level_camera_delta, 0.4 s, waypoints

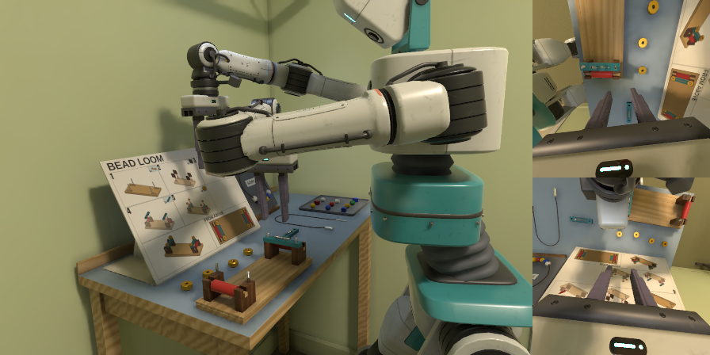R -146 118 871, 0 100 0, -53 0 -85, 43. L 13 253 838, 6 99 11, -92 2 39, 43. Base. Camera 358, -1 18 98, 100 4 0

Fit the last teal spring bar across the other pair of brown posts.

R499500500500500500500 L542559628510514498500 B500500500
